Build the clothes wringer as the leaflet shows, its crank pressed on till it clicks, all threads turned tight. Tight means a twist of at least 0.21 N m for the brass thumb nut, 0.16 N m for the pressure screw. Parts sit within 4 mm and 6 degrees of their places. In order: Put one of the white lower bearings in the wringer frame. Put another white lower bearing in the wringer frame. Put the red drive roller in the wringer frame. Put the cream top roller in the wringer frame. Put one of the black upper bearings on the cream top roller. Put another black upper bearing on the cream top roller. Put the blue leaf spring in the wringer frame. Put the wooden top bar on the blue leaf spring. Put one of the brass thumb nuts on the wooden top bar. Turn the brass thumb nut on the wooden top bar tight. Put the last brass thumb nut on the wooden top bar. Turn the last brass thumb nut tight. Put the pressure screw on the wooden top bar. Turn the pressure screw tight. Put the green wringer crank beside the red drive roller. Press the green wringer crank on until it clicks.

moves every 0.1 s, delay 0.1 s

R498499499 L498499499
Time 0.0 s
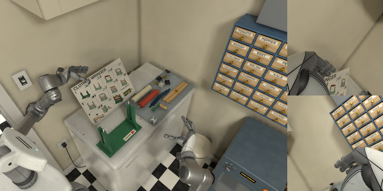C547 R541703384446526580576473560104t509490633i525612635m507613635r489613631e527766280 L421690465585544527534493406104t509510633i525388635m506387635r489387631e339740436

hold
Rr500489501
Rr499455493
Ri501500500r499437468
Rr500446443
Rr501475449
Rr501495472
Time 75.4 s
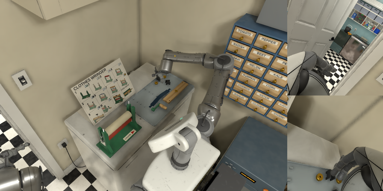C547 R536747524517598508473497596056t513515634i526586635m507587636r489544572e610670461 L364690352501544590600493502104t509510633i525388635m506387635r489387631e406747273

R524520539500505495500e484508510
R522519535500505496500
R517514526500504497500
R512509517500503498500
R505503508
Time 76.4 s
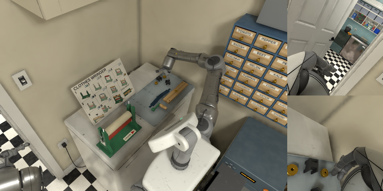C547 R548758544525597505483500598056t513515634i526586635m507587636r489544572e603675466 L364690353501544590600493502104t509510633i525388635m506387635r489387631e406747273

R500499498
R499499497
hold
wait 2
R503505500t500503500i500497500m500496500
R505512501t501505500i500495500m500494500
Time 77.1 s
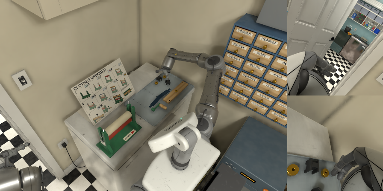C547 R548758543525597505483500598055t513515634i526586635m507587636r489544572e603675466 L364689352501544590600493502104t509510633i525388635m506387635r489387631e406747273

R506516501500501500500i500495500
R506516500t501504500i500495500m500494500
R506515500501501500500t501503500i500495500m500495500
R506515500t501503500
R504515499500501500500t500503501
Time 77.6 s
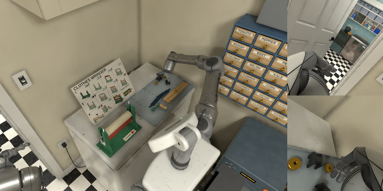C547 R551767544526597505484500599041t514521634i526578635m507578636r489544572e602678467 L364689353501544590600493502104t509510633i525388635m506387635r489387631e406747273

R503515499t500503500i500498500m500498499r500500499
R502513500t501511498i499494499m500494498r500500497
R501511499t500501500i499500500m500501500r500499500
R501506499i500502500
Rr500500502
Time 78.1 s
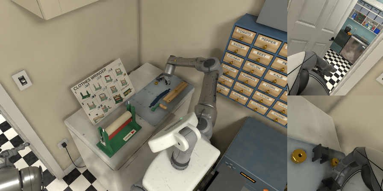C547 R552775544526596504485500599031t515528634i525575635m507575635r489543570e600681468 L364690353501544590600493502104t509510633i525388635m506387635r489387631e406747273

Rm500501500
hold
Rt500503500i500499500m500498500
Rt501506500i500495500m500495500
hold
Rt501505500i500495500m500495500
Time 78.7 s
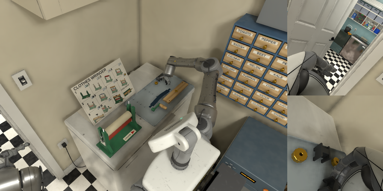C547 R552775545526597504485500599028t515529634i526574635m507573635r489544572e600681468 L364690353501544590600493502104t509510633i525388635m506387635r489387631e406747273

Rt500502500i500495500m500495500
Ri500499500m500499500
Rt501510497i499496499m500497498r500500498
Rt502520494i499493498m499493497r500500497
Rt502524492i499490497m499490496r500500497
Rt502522493i499489497r500500497
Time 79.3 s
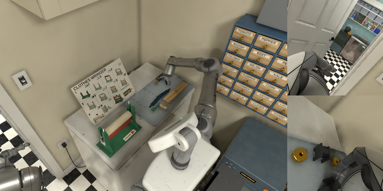C547 R552775545526597504485500599024t515531634i525572636m507572635r489544569e600681468 L364690353501544590600493502104t509510633i525388635m506387635r489387631e406747273

Rt502522493i498488496m500488496r500500497
Rt502521493r500500497
Rt502522493m500489496r500500497
R500497499t502526491i499487496m499487495r500501497
R500487498t504536485i498482494m499483492r500501497
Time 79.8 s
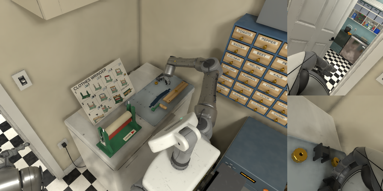C547 R552775545526597504485500599024t515531634i525572635m507571635r489544564e600681468 L364689353501544590600493502104t509510633i525388635m506387635r489387631e406747273

R498476496500502500500t504537484i498481494m499482492r500501497
R491469487500510500500t504537484e494487499
R484468477500518500500t504537484r500501498e485484501
R477469470500525499500t504537484
R474472466500528499500t504537484i497480493m499481492r500501499
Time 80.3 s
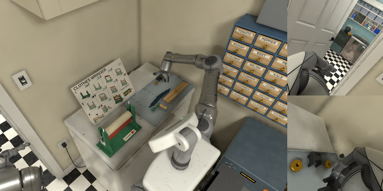C547 R546760536525597498509499600023t516532634i526571635m507571635r489546561e597674467 L364689352501544590600493503104t509510633i525388635m506387635r489387631e406747273

R473474465500529499500t504537484
R474474464499530499500t504537483
R474474464499530499500t504537483
R474474464499529499500t504537484
R474474464499529499500t504537484
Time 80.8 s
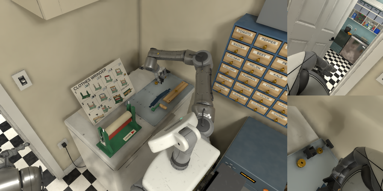C547 R532746516520597486560499580023t516532634i525571635m507571635r489546560e582669469 L364690352501544590600493503104t509510633i525388635m506387635r489387631e406747273

R474474464498530499500t504537484e463493501
R475474464498530499500t503537484e461486497
R475474464499529499500t503537484e462481493
R475474464499529499500t503537484e464481491
R475473464499530500500t503537484
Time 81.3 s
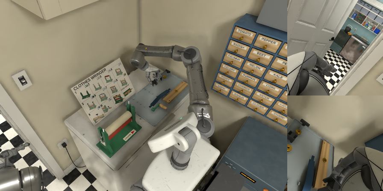C547 R517733496510597476593500536023t516532634i525571635m507571635r489546560e565660467 L364690352501544590600493503104t509510633i525388635m506387635r489387631e406747273

R475473465499530500500t503537484e476493495
R476475465499529500500t503537484e477487492
R476475464499529500500t503537484e479483489
R475474463499530500500t503537484e484487491
R475475463499530500500t503537484e489492494
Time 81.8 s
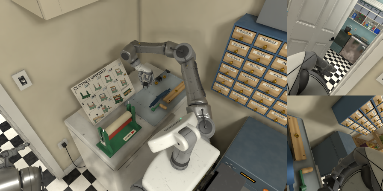C547 R503719477495597476598500481023t516532634i525571635m507571635r489546560e556652462 L364690352501544590600493503104t509510633i525388635m506387635r489387631e406747273

R475478463499530501500t503537484e494494496
R475483462499530501500t503537484e496495496
R475486461498529501500t503537484e498495496
R474490460498530501500t503537484e499495497
R472493459499530501500t503537484e500494497
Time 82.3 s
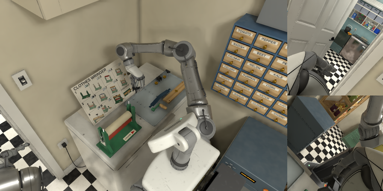C547 R488710456483597482573500432023t516532634i525571635m507571635r489546560e555648459 L364690352501544590600493502104t509510633i525388635m506387635r489387631e406747273

R472497458499530501500t503537484e501494497
R472499457499530501500t503537484e503498499
R472499457499530501500t503537484e503501501
R471499458499530502500t503537484
R472499458499529502500t503537484
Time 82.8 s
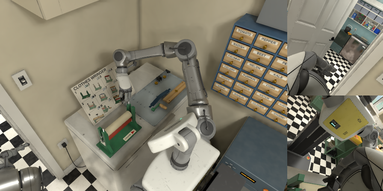C547 R471710433476597495526501403023t516532634i525571635m507571635r489546560e556644457 L364690352501544590600493502104t509510633i525388635m506387635r489387631e406747273

R472499457499529502500t503537484
R471499457499530502500t503537484e492485488
R470499457499530502500t503537484e488481483
R470499457499530502500t503537484
R471500457499530502500t503537484
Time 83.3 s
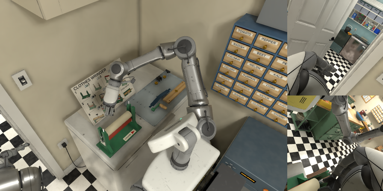C547 R454710411476597508471501404023t516532634i525571635m507571635r489546560e551634448 L364690352501544590600493502104t509510633i525388635m506387635r489387631e406747273

R475502462500528502500t503537484
R480506469500525502500t503537484
R488510481500519502500t503537484
R496512493500513501500t502536484
R500507499500507501500t502536484
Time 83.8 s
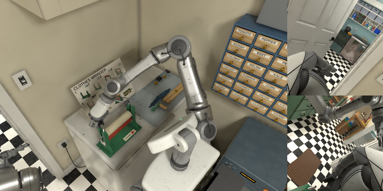C547 R445714397481597517436501423023t516532634i525571635m507571635r489546560e542624434 L364690352501544590600493502104t509510633i525388635m506387635r489387631e406747273

Rt502537484
R501500500t502537484
Rt502537484i498481493
Rt502536484
Rt502536484
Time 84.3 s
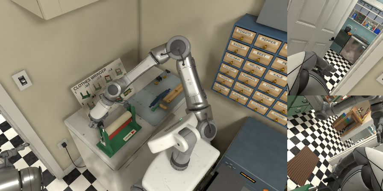C547 R445715397480596518434500425023t516532634i526571635m507571635r489546560e542624434 L364690352501544590600493502104t509510633i525388635m506387635r489387631e406747273

R503499501t502537484i497481494
Rt502537484
Rt502537484
Rt502536484
Rt502536484
Rt502536484
R503504501499500500500t502536484
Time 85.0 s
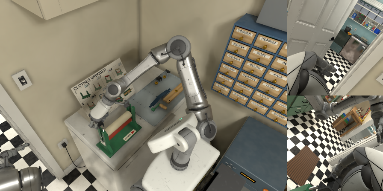C547 R445714398480596518434500425023t516532634i526571635m507571635r489546560e542624434 L364690352501544590600493502104t509510633i525388635m506387635r489387631e406747273

R505511502499499498500t502536484
R504516502499499498500t502536484
R502516501499499499500t502536484
R502512500t502536484
Rt502536484i497481493
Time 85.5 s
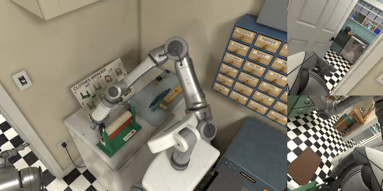C547 R446722398482597516435501424023t516532634i526571635m507571635r489546560e539628438 L364690352501544590600493502104t509510633i525388635m506387635r489387631e406747273

Rt502536484
Rt502536484
Rt502536484
R502501501t502536484
R502503500500501501500t502536484
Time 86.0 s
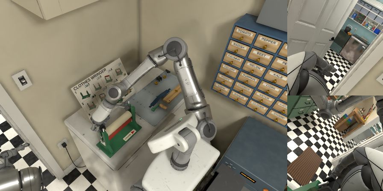C547 R446722398482597516435501424023t516532634i525571635m507571635r489546560e539629438 L364690352501544590600493502104t509510633i525388635m506387635r489387631e406747273

R502504500t502536484
R502504500t502536484
R502504500t502536484
R502505500t502536484
R502506501t502536484
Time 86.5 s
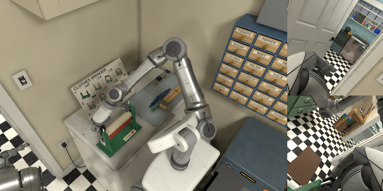C547 R446725398481597516435500424023t516532634i525571635m507571635r489546560e538630439 L364690352501544590600493502104t509510633i525388635m506387635r489387631e406747273

R502506501t502536484
R502505501t502536484
R503505500t502536484
R503503500t502536484
Rt502536484
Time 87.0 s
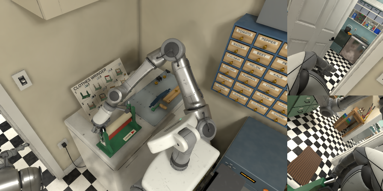C547 R446728398481597516435500424023t516532634i525571635m507571635r489546560e537632440 L364690352501544590600493502104t509510633i525388635m506387635r489387631e406747273

Rt502536484
Rt502536484
Rt502536484
R503505500t500530489i498484495m499484494r500501500
R503513500t500525491i499487496m499487495
R503518500t499522493i499489497m499488496
R503517500t499519494i499490497m499489496
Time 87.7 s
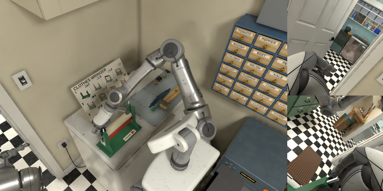C547 R446731398481597516435500424023t515532634i526571635m507571635r489547560e535634442 L364690352501544590600493502104t509510633i525388635m506387635r489387631e406747273

R503514500t498517495i499491498m499490497
R503510500t498516495
R503506501t498516496i499492498m499491497
Rt498515496
Rt498514496
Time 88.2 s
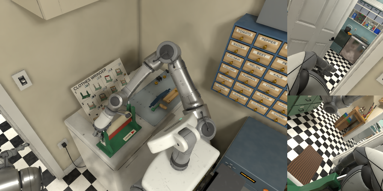C547 R446736398481597516435500424024t515531634i526572635m507572635r489547560e533637443 L364690352501544590600493502104t509510633i525388635m506387635r489387631e406747273

R503504501500500500500t498514496i499492498m500492497
Rt498513496
Rt498513497
R502499500500500500500t498513497
Rt498513497
Rt498514496
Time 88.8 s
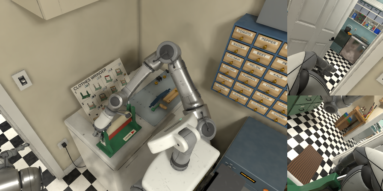C547 R446736398481597517435501424025t515531634i526572635m507572635r489547560e533636443 L364690352501544590600493502104t509510633i525388635m506387635r489387631e406747273

Rt498514496
R502499500t498514496
Rt498514496
Rt498514496
Rt498514496
Rt498514496
Rt498514496
Rt498514496
Rt498514496
Rt498511497i499494498m499494498
Rt499504499i500498499m500498499
Rt500499500i500501500m500501500
hold
Rt500499500i500501500m500501500
Rt500499500i500501500
Rt500497500i500503500m500502500
Rt499495500i500505500m500505500r500499503
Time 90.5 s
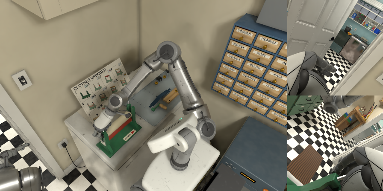C547 R446736398481597517435500424029t515529634i526574635m507574635r489547560e533636443 L364690352501544590600493502104t509510633i525388635m506387635r489387631e406747273

Ri500503500r500499505
Ri499501500m500502500r500499506
Rr500499506
Rr500498505
Rr500498504
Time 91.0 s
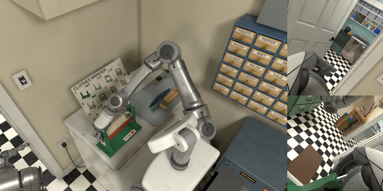C547 R446736398481597517435500424037t514524634i526577635m507578635r489545568e533636443 L364690352501544590600493502104t509510633i525388635m506387635r489387631e406747273

hold
hold
R502490501t500498500i500502500m500502500r500500501
R502480502
R502470502499497499500
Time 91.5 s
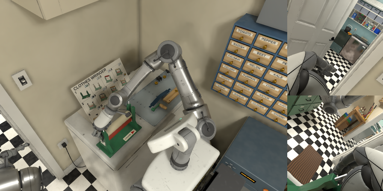C547 R446732399481597517435500424040t514523634i525579636m507579635r489544571e535634441 L364690352501544590600493502104t509510633i525388635m506387635r489387631e406747273

R502463503498492498500
R507460510498483496500
R512463520498476495500
R520477533498475494500
R527492543498476493500
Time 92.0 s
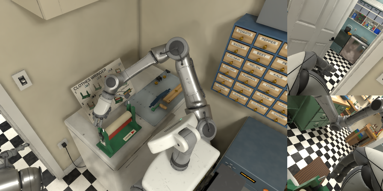C547 R451714407484598508463502407041t514522634i525579636m507580635r489544571e544634446 L364690352501544590600493502104t509510633i525388635m506387635r489387631e406747273

R530499547498476493500
R530500547499477493500
R530500546500477492500
R530500546500476492500e495520513
R530500546500476493500e493521512
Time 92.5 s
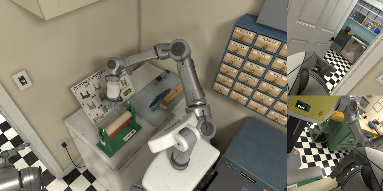C547 R467714432494600501507501400041t514522634i525579636m507580635r489544571e548644455 L364690352501544590600493503104t509510633i525388635m506387635r489387631e406747273

R530501547501477493500e491516508
R530501546502477492500e489511504
R531501545503476493500e489509502
R531502545503476493500e490508501
R530504545504476493500
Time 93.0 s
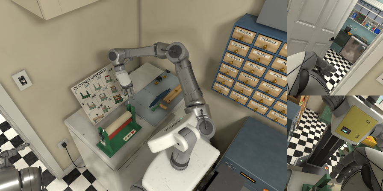C547 R483714457504600502549500413041t514522634i525579636m507580635r489544571e546649458 L364690352501544590600493502104t509510633i525388635m506387635r489387631e406747273

R529508544505476494500
R529513543506476494500
R529518542506476495500
R529522541506476496500e501504503
R529524540507476496500e503502502
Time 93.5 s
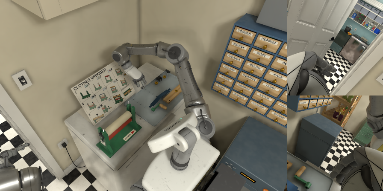C547 R498722481508599514582501443041t514522634i525579636m507580635r489544571e547652460 L364690352501544590600493502104t509510633i525388635m506387635r489387631e406747273

R529524540507476496500
R529524540507477497500
R529524540507477498500
R529524540507476499500
R530524539507476500500e527510509
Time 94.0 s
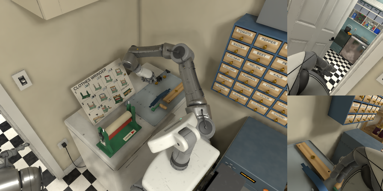C547 R513735504503596528599502484041t514522634i525579636m507580635r489544571e556654463 L364690352501544590600493502104t509510633i525388635m506387635r489387631e406747273

R530524539507476501500e535516512
R530525540507476502500e538519511
R530525541507476502500e541521509
R530524540507476501500e539520506
R529524540507477502500e535515503
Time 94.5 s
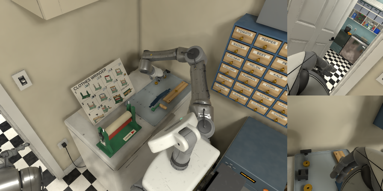C547 R528749527486592536596503528041t514522634i525579636m507580635r489544571e578663467 L364689352501544590600493502104t509510633i525388635m506387635r489387631e406747273

R529524540507477502500
R528522538507477502500
R526521535507479502500
R521516527506484502500e523518500
R514510517504489501500e516514500
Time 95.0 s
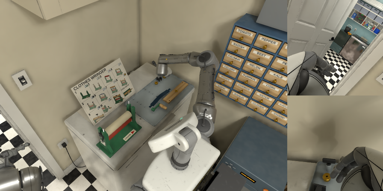C547 R540760547469588537578501562041t514522634i525579636m507580635r489544571e594671467 L364689352501544590600493502104t509510633i525388635m506387635r489387631e406747273

R507505507502494500500
R502501501
hold
hold
hold
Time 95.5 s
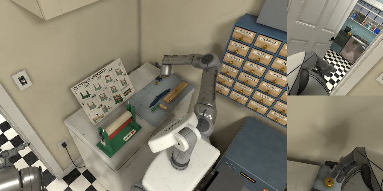C547 R542762549468587537575500566041t514522634i525579636m507580635r489544571e596672467 L364690353501544590600493502104t509510633i525388635m506387635r489387631e406747273

R501499499
hold
R499498498
hold
R500499499
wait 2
R496506503t500503500i500499500m500499500
